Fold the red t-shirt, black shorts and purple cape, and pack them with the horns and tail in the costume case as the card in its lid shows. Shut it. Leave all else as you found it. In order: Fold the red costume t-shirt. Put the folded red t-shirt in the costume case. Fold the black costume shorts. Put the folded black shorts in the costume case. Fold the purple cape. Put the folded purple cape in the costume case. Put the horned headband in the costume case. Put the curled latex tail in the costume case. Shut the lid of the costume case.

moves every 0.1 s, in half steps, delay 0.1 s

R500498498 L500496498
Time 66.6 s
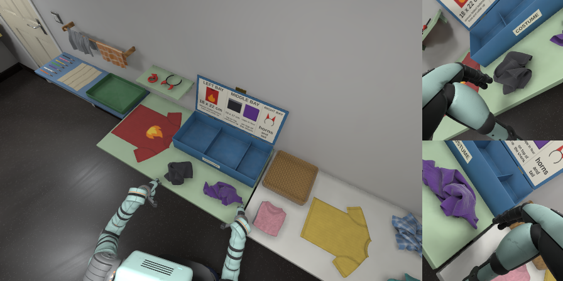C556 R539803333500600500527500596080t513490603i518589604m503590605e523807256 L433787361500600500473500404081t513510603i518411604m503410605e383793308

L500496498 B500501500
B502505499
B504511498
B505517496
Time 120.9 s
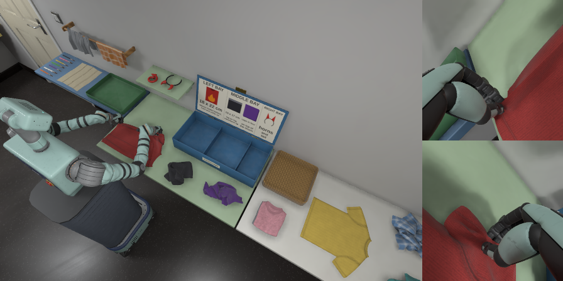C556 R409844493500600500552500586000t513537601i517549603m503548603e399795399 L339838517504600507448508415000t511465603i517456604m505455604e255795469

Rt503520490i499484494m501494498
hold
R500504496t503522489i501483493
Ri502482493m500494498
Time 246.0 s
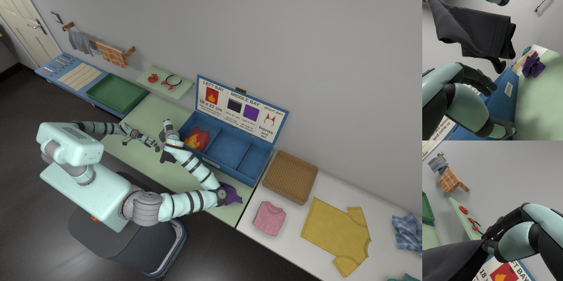C556 R450733426486582555480443580000t514539602i518549606m503544604e510742338 L411813449560577477428564528052t512493604i518428605m504428605e322750436

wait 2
L500496494506496500500
L505496490512492501500
L507496488518488501500
L507496484522484502500t500499500m500501500
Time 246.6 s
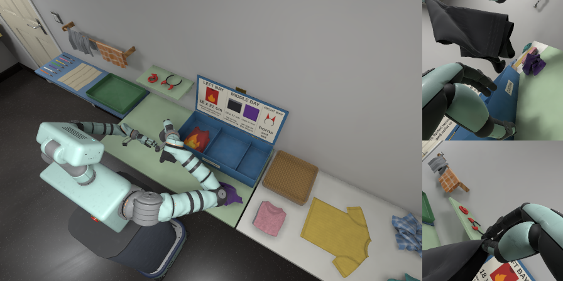C556 R450733426486582555480443580000t514539602i518549606m503544604e510742338 L412813448560578485427562529052t512493604i518428605m504428605e318749435

L509494483524484502500
L509494483526484504500i500501500m500500501
L509496483526484502500m500501500
R500496498 L509496483526486502500
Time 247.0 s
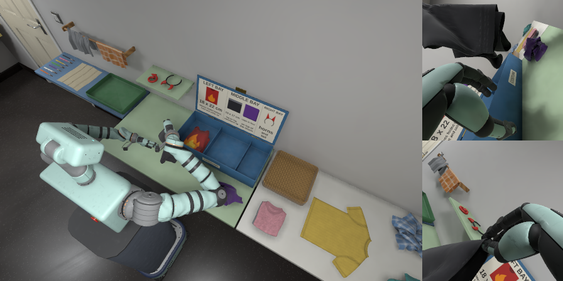C556 R450733426486582555480443580000t514539602i518549606m503544604e510742338 L414813446559581507422554530052t512493604i518429605m504428605e312751430

L509496483526486502500
L509496483528486502500t500499500i500501500
L509496483528488502500
L509498483528488502500
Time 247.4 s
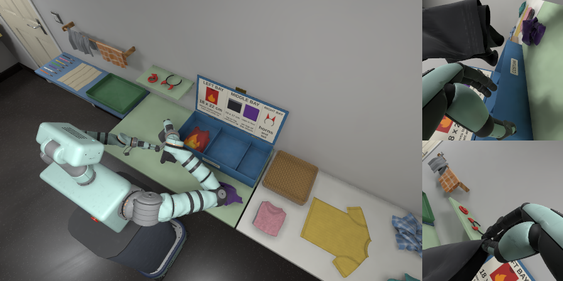C556 R450733426486582555480443580000t514539602i518549606m503544604e510742338 L416813443555578529417546532050t512492604i518429605m504429605e309756425

L509498483528488502500
L511496483528488500500t500499500
L511496483528490500500m500501500
L509498483528490502500i500501500m500500501
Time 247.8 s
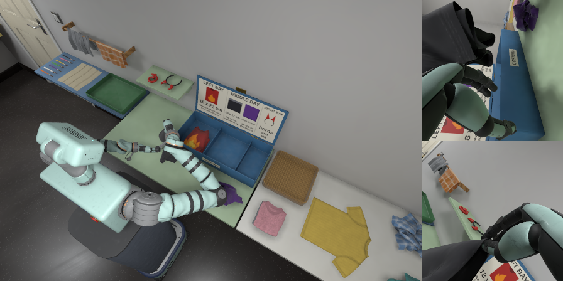C556 R450733426486582555480443580000t514539602i518549606m503544604e510742338 L418812440551570550414538534049t513492604i518430605m504429605e309764416

L509498483528490502500m500501500
L509498483530490500500t500499500
L509498485530492500500
L509498485530492502500
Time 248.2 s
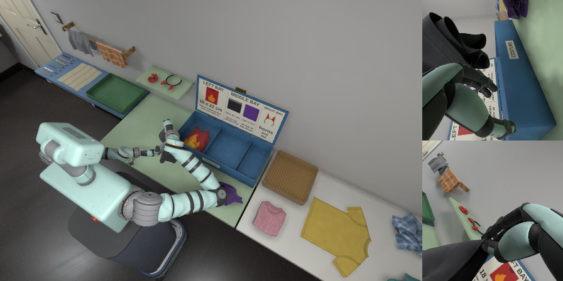C556 R450733426486582555480443580000t514539602i518549606m503544604e510742338 L420812438546559566411531535048t513491604i518430605m504430605e310770408

L509500483530492502500
L509500485528492500500t500499500
L511498485528494500500i500501500m500501500
L511498485530496500500m500501500
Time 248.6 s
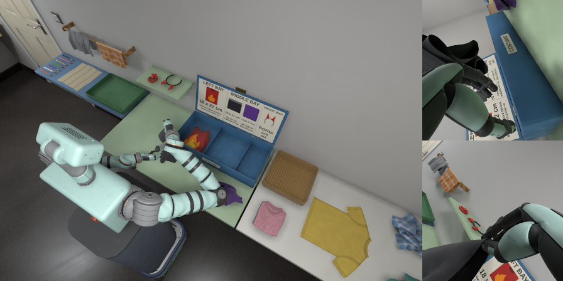C556 R450733426486582555480443580000t514539602i518549606m503544604e510742338 L422812436541544580409522535048t513491604i518431605m504430605e314778394

L509500485530496502500e535524410
L507502484530494502500e520510467
L509500485530496500500e509500517
L509498489532498500500
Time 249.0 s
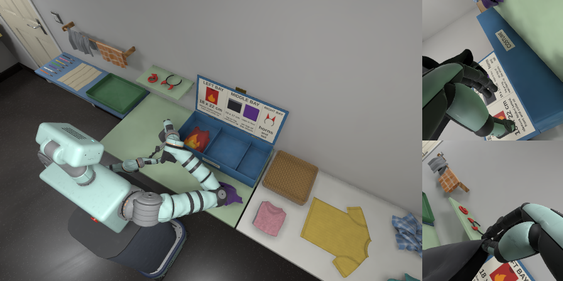C556 R450733426486582555480443580000t514539602i518549606m503544604e510742338 L424812433538525589407512536046t513490604i518431605m504431605e319782380

L509498489532498500500t500495500i500503500m500502500
L509498489530500500500t500499500i500501500m500500501
L507496488524500502500m500501500
L503496490516500501500
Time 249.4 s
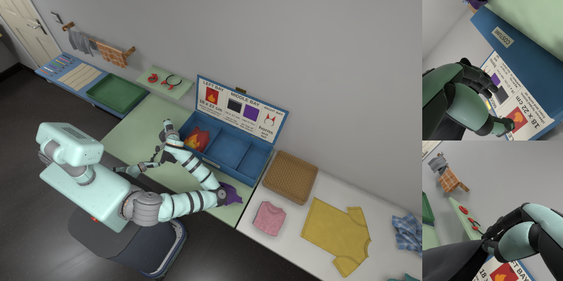C556 R450733426486582555480443580000t514539602i518549606m503544604e510742338 L426812431536504593407503536043t513488605i517433605m504432605e322782385

L500498494508500501500
hold
hold
hold
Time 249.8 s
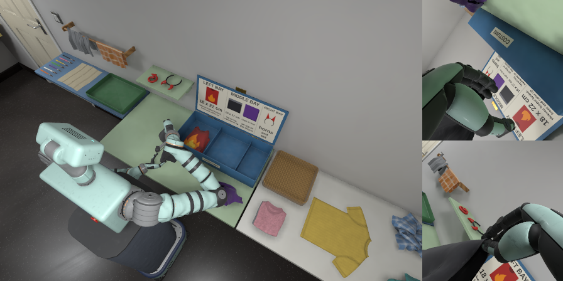C556 R450733426486582555480443580000t514539602i518549606m503544604e510742338 L427812430536497593407500536044t513489604i518433605m504433605e323782386

hold
L498496500
hold
hold
hold
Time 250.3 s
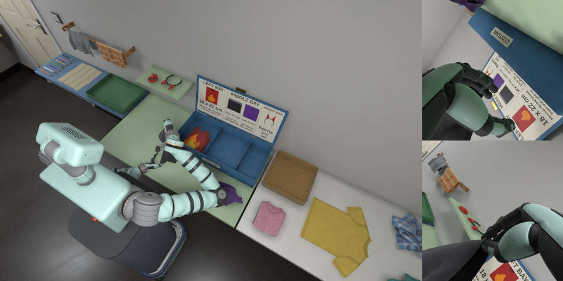C556 R450733426486582555480443580000t514539602i518549606m503544604e510742338 L427812430536497593407500536044t513489604i518433605m504433605e323782386

hold
hold
hold
L506498496504498496500
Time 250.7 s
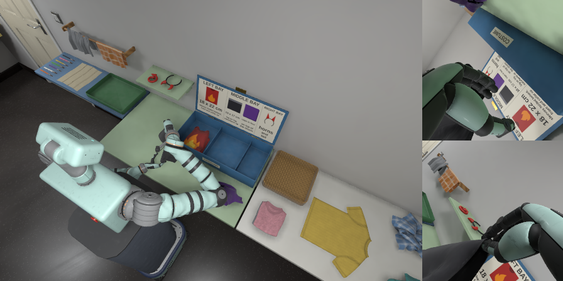C556 R450733426486582555480443580000t514539602i518549606m503544604e510742338 L427812430536497593407500536044t513489604i518433605m504433605e323782386

L515496491510496495500
L523494486514494495500
L529492486516492495500
L527490488516492495500
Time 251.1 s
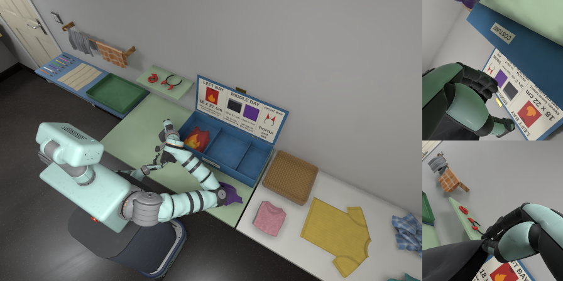C556 R450733426486582555480443580000t514539602i518549606m503544604e510742338 L431811428533488594406500533044t513489604i518433605m504433605e327784385

L519486489514494495500
L511482493512496495500
L506480496510496497500
L504474498510496497500
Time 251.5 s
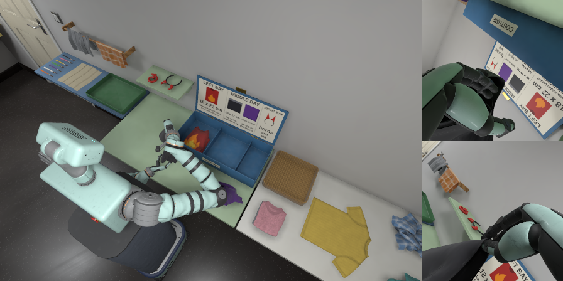C556 R450733426486582555480443580000t514539602i518549606m503544604e510742338 L435808427528477593404500529044t513489604i518433605m504433605e334785384

L504470498510496497500
L504466498508498499500
L502464498506498498500
L498466498
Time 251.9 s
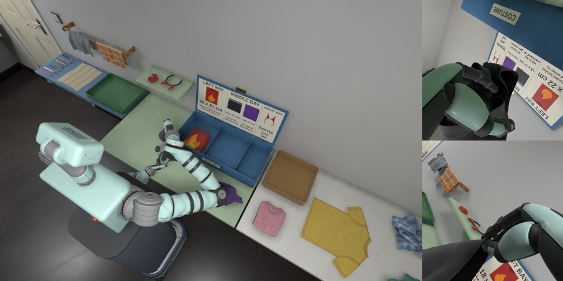C556 R450733426486582555480443580000t514539602i518549606m503544604e510742338 L436800426525470592403500526044t513489604i518433605m504433605e335785383

L498474498502500498500
L498484500
hold
hold
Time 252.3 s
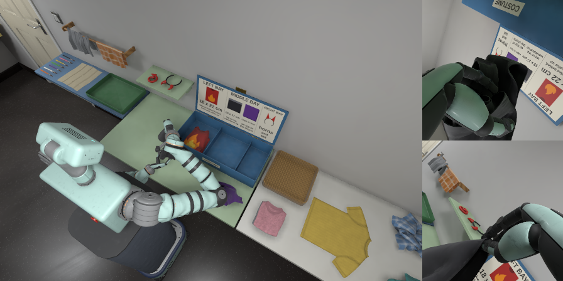C556 R450733426486582555480443580000t514539602i518549606m503544604e510742338 L436797426525469592403500526044t513489604i518433605m504433605e334785383

L498498498
hold
hold
hold
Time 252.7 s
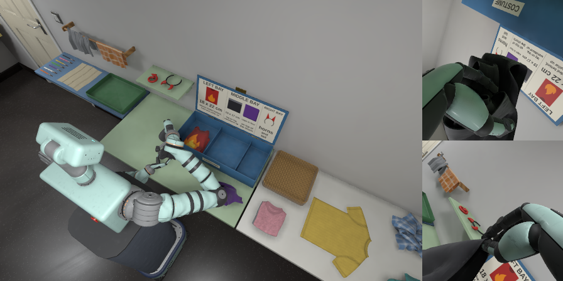C556 R450733426486582555480443580000t514539602i518549606m503544604e510742338 L436797426525469592403500526044t513489604i518433605m504433605e334785383

hold
hold
hold
hold
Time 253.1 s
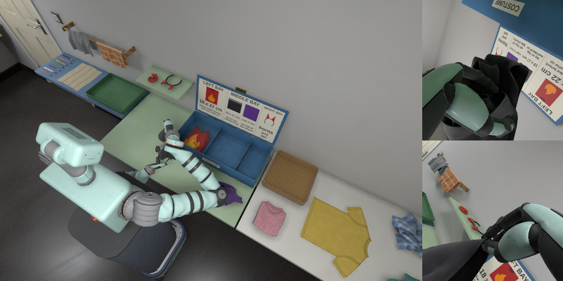C556 R450733426486582555480443580000t514539602i518549606m503544604e510742338 L436797426525469592403500526044t513489604i518433605m504433605e334785383

hold
hold
hold
hold
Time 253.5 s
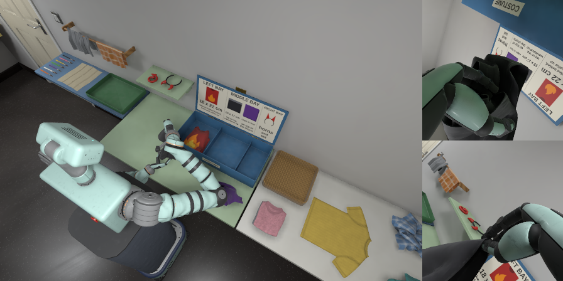C556 R450733426486582555480443580000t514539602i518549606m503544604e510742338 L436797426525469592403500526044t513489604i518433605m504433605e334785383

hold
hold
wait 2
L498496500t500499500i500501500m500501500
L500496502t500496500i500503500
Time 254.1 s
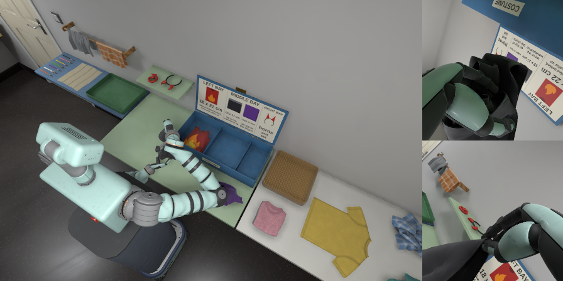C556 R450733426486582555480443580000t514539602i518549606m503544604e510742338 L436797426525469592403500526044t513489604i518433605m504433605e334785383

L502496502t501485498i500509499m500505499
L504496502t500496500i500504500m500505500
L504496504t500496500i500504500
L502496504500500502500t500499501i500503501m500504501
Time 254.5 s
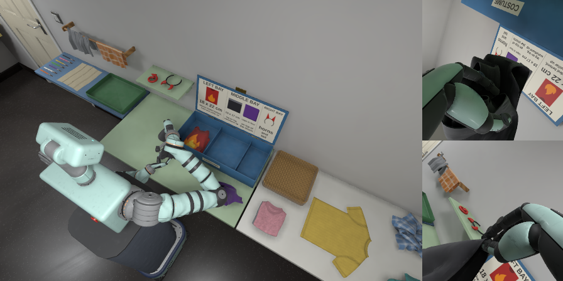C556 R450733426486582555480443580000t514539602i518549606m503544604e510742338 L437797427525469592403500526030t513480604i517439605m504436605e335785383

L502496502t500497500i500504500m500504500
L502496502t500497500i500505500m500505500
L502496504t500496500i500506500m500505500
L502496504m500505500
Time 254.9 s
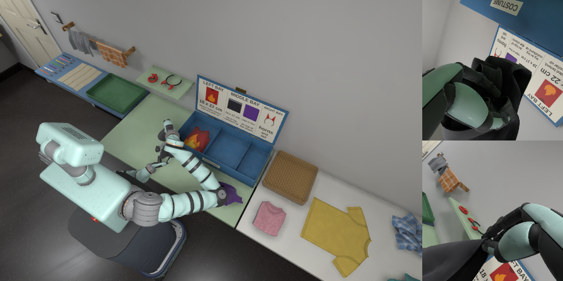C556 R450733426486582555480443580000t514539602i518549606m503544604e510742338 L438797428525469592403499526024t513479604i517442605m504441605e336785384

Lt500496500i500505500m500505500
L500496500t499496500i500504500m500505500
Lt499496500m500504500
Lt501490497i500508498m500504499
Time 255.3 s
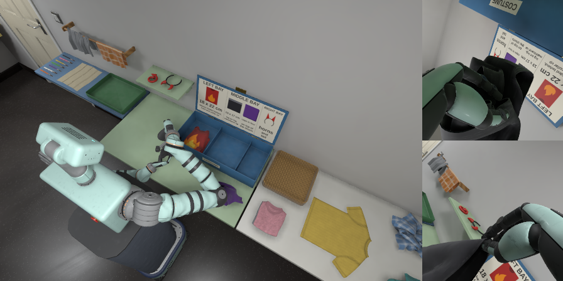C556 R450733426486582555480443580000t514539602i518549606m503544604e510742338 L439797429525469592403500526013t513474605i517449606m504448605e336785384

Lt502479492i499515494m500507497
Lt502479491i499515494m500507497
Lt501488495i500508496m500504498
Lt501491497i500507498m500501500
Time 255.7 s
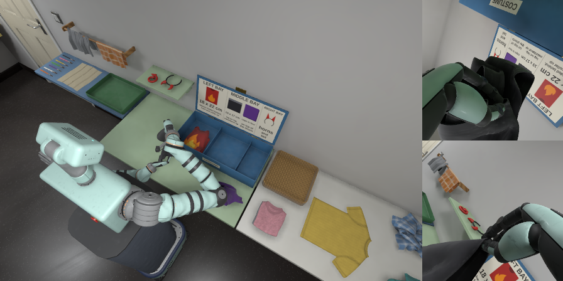C556 R450733426486582555480443580000t514539602i518549606m503544604e510742338 L439797429525469592403500526000t513466602i517455604m504454603e336785384

Lt501491497i500508497m500501500
Lt501490497
Lt502486495i500511496m500503499
Lt502486494i500512495
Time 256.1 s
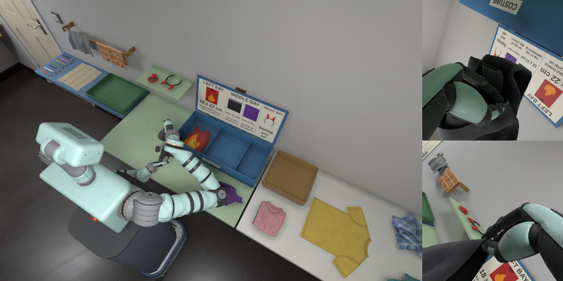C556 R450733426486582555480443580000t514539602i518549606m503544604e510742338 L439797429525469592403500526000t513466603i517454605m504454603e336785384

Lt503477488i499518491m500507497
Lt503476487i498520490m500507497
Lt503476487
Lm501506497
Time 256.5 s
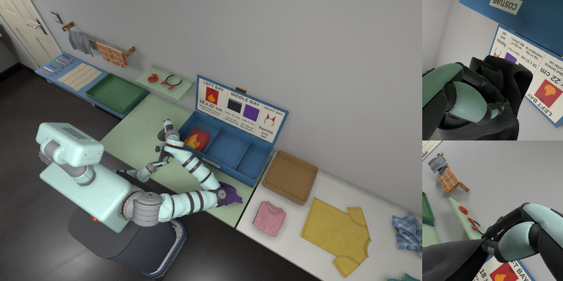C556 R450733426486582555480443580000t514539602i518549606m503544604e510742338 L439797429525469592403499526000t512463602i518454605m503456603e336785384

Lt504477487i499520490m501507497
hold
hold
Lt504476487i499520490
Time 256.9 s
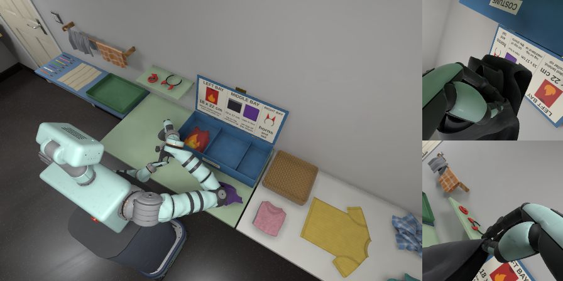C556 R450733426486582555480443580000t514539602i518549606m503544604e510742338 L439797429525469592403499526000t512463602i517455605m504456603e336785384

hold
Li499521489
Lm500507496
hold
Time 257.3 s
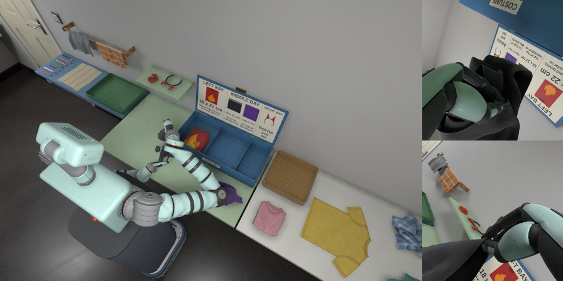C556 R450733426486582555480443580000t514539602i518549606m503544604e510742338 L439797429525469592403499526000t512463602i517455605m504456604e336785384

hold
hold
hold
hold
hold
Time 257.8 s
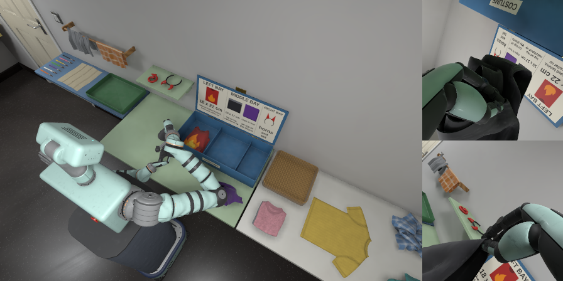C556 R450733426486582555480443580000t514539602i518549606m503544604e510742338 L439797429525469592403499526000t512463602i517455605m504457603e336785384

B500506500
B500519500
B500533500
B500544500
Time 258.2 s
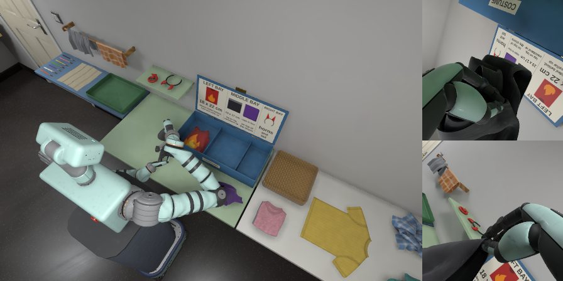C556 R449733427486582556481442579000t514539602i518549606m503544604e507742340 L437797430525469592403499526000t512463602i517455605m504456603e333785386

B500553500
B500558500
B500559500
B500555500
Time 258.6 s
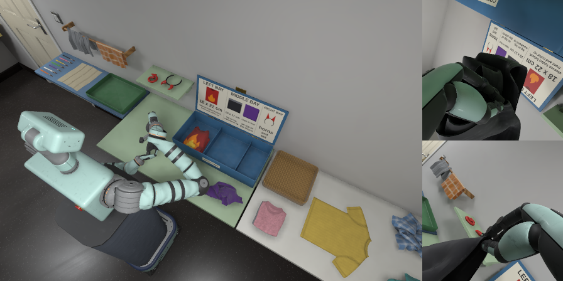C556 R427733440487582555480443580000t514539602i518549606m503544604e487742352 L416797443525469592403500526000t512463602i517455605m504457603e313785398

B500548500
B500538501
B500526501
B500512500
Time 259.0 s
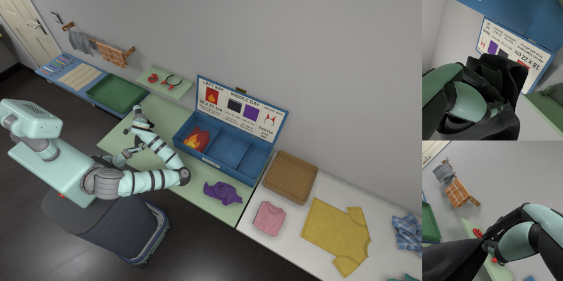C556 R407733452487582555480443580000t514539602i518549606m503544604e468742363 L396797455525469592403500526000t512463602i517455605m504457603e294785410

hold
hold
hold
hold
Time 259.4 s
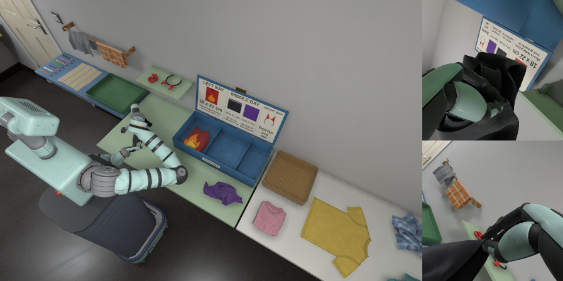C556 R407733452486582555480443580000t514539602i518549606m503544604e467742363 L396797455525469592403499526000t512463602i517455605m504457603e293785410

hold
hold
hold
hold
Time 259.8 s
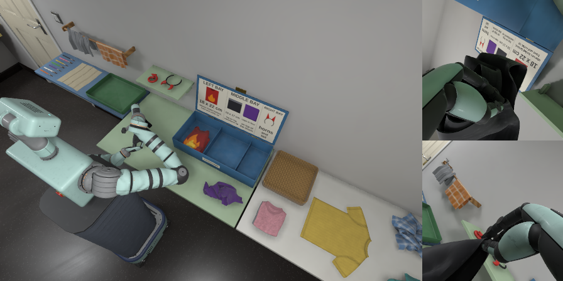C556 R407733453486582555480443580000t514539602i518549606m503544604e467742364 L395797455525469592403500526000t512463602i517455605m504457603e293785410

Le499498512
Le498496524
L496496500e496496526
R498496500 L490496505500502504500e487496519
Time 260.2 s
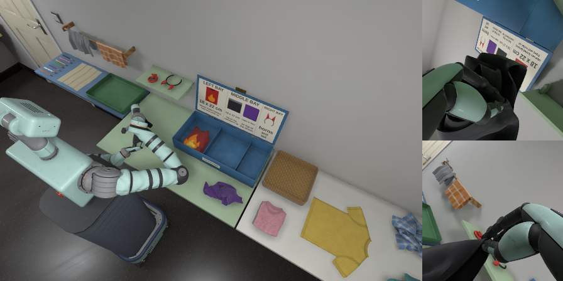C556 R407733452486582555480443580000t514539602i518549606m503544604e467742364 L396797455525469592403500526000t512463602i517455605m504457603e293785413

R498496500 L481496511499504510500e475494512
R500498498 L473492514501504514500
R504502498 L469490516501506518500
R506504500 L469486518500506520500
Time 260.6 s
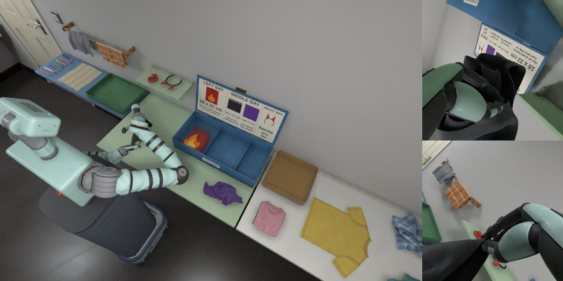C556 R408733452486582555480443580000t514539602i518549606m503544604e467742363 L391796458530472591405491529000t512463602i517455605m504457603e285783416

R506504502 L469482518500506520500t505475486
R506506502 L471482518500506520500
R506508502 L472480520500506520500
R506508502 L474476520501508518500
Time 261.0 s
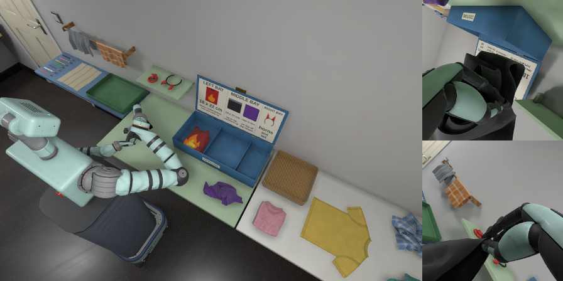C556 R409735453486582555480443580000t514539602i518549606m503544604e467742362 L385793462539478589409476534000t512463602i517455605m504456603e276781415

R506510502 L475472518501508518500
R506514504 L476466520503506518500
R508518507 L480462523500506520500
R509522509 L482460525500506520500
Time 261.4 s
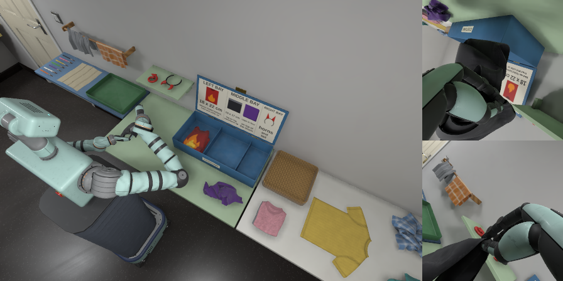C556 R411739455486582555480443580000t514539602i518549606m503544604e467744360 L380787467547483587415463539000t512463602i517455605m504456603e268773430

R507524509 L484458525500508520500
R508524507 L488454521499508520500
R506524504 L495454518499506520500
R506528506 L499452516500506520500
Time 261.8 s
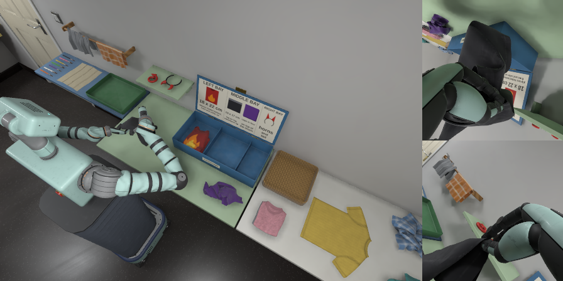C556 R413744457486582555480443580000t514539602i518549606m503544604e466746359 L378779471553490584423452543000t512463602i517455605m504456603e265761445

R505528508 L503450516500506520500
R503530508 L505450516499508520500
R503534508 L505448516499508520500
R503534508 L507446517500506520500
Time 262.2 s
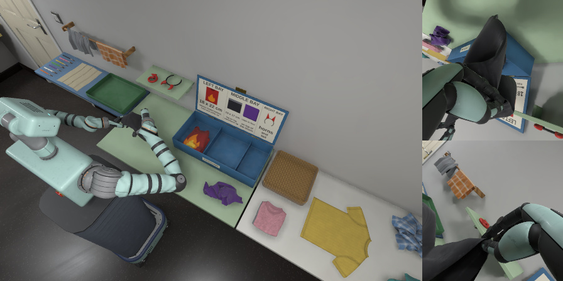C556 R414751459486582555480443580000t514539602i518549606m503544604e464750358 L378769475558499581434441546000t512463602i517455605m504456603e267745460

R501532508 L507446515500506520500
R501534508 L507446515499508518500
R501534508 L509448515499508518500
R501532510 L513446511499506520500m500508496
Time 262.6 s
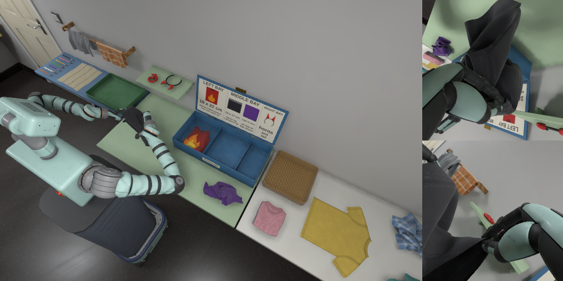C556 R415760462486582555480443580000t514539602i518549606m503544604e461754357 L380758479562507578446432550000t512463602i517455605m504456603e271727469

R501532510 L515446509499506520500
R501534510 L518448507500506520500
R501534510 L522448506500508520500
R501532510 L524448504499508520500i498522489
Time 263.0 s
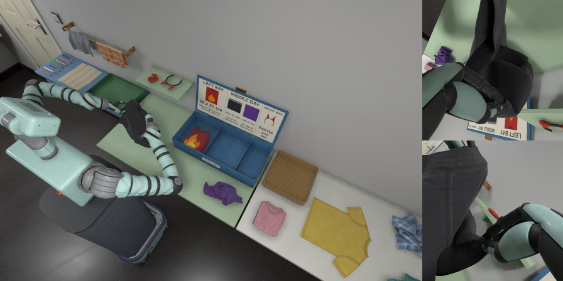C556 R415769465486582555480443580000t514539602i518549606m503544604e458758357 L384746482564518574462424552000t512462602i517455605m502457603e279707475

R499530510 L524450502499506520500
R499524508 L520458500501504516500
R500516504 L514470497499504510500t505475486
L506484498
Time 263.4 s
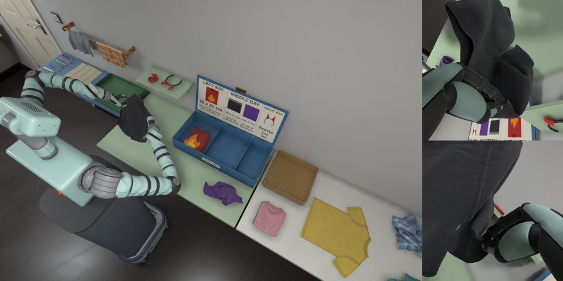C556 R415775467486582555480443580000t514539602i518549606m503544604e456759358 L388738483565526572473420554000t512463602i519455606m501457603e285698476

R498498500
L498496498500500500500m503508496
R498496498 Li497522488
Lm502509496
